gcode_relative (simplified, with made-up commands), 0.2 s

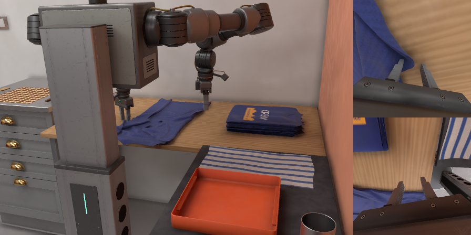R 390 -290 161, 1 0 -100, -97 -26 -1, 44. L 533 185 14, -2 -1 -100, 51 86 -2, 44. Base. Camera -1057 -637 628, 90 30 -33, 31 -95 -4

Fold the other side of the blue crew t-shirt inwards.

T2 G91 G1 X-0.8 Y-1.0 Z-1.1 A0.0 B-0.4 C0.0 S39.3
